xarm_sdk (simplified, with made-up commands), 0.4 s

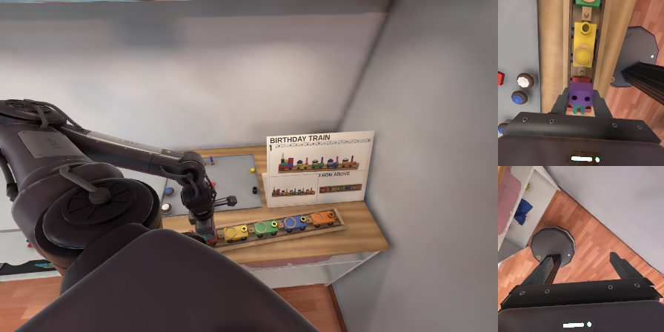R 264 -361 272, 0 0 -100, 0 -100 0, 110. L 222 335 97, 0 0 -100, -62 -79 0, 41. Base. Head 42 48. Camera 110 53 720, 49 45 -74, 67 -74 0
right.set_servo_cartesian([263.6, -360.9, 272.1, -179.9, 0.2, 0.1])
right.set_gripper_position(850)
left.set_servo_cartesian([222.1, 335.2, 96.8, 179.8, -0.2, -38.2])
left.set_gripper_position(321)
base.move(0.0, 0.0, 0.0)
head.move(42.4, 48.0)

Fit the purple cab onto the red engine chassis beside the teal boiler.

right.set_servo_cartesian([263.8, -361.0, 272.0, -179.9, 0.2, 0.1])
left.set_servo_cartesian([222.0, 335.0, 87.1, 179.8, -0.2, -38.1])
left.set_gripper_position(244)
base.move(0.0, -0.1, 0.0)
